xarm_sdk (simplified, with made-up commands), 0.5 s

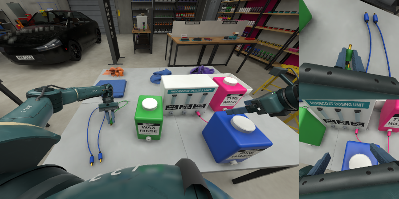R 488 -230 294, 41 40 -82, 69 -73 -1, 110. L 392 377 58, -58 -33 -74, -50 87 0, 17. Base. Head 18 42. Camera 109 27 586, 71 23 -67, 31 -95 0
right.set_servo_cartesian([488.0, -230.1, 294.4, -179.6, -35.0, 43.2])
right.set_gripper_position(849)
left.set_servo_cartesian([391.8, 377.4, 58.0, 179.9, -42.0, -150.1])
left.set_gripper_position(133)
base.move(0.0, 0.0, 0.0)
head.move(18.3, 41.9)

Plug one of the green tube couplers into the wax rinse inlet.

right.set_servo_cartesian([487.5, -231.0, 294.5, -179.6, -35.1, 43.1])
left.set_servo_cartesian([391.6, 376.6, 58.4, 179.8, -41.9, -150.1])
left.set_gripper_position(2)
base.move(-16.6, -64.2, 2.8)
